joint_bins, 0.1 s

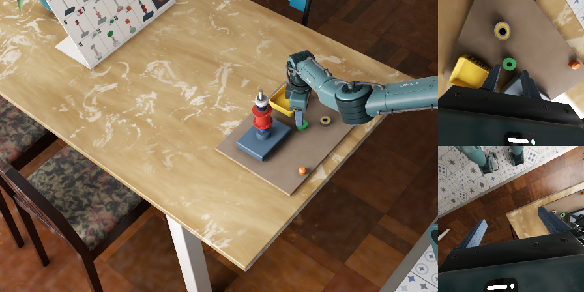R joints 95 7 -77 113 100 -100 108, 286 40 365, 0 0 -100, 0 100 0, 110. L joints 67 45 -90 63 82 -69 57, 530 364 66, -1 1 -100, -61 79 2, 44. Torso joints 467. Camera -449 1240 1573, 54 -32 -78, -60 -79 -9

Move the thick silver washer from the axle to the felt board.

128 128 128 128 128 128 128 255 135 135 129 137 129 120 129 102 128
